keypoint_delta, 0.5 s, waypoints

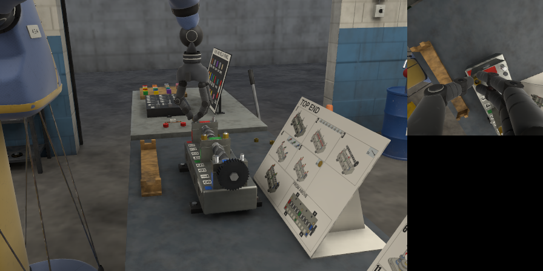R -39 328 1222, 0 100 1, 95 0 -32, 4, tips 0 -14 176, 15 12 177, -15 12 178. Base. Camera 513, -1 31 95, 100 2 0

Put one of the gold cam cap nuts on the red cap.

R500505501504501498496501501t500506498i500495498m500496499 B500500500
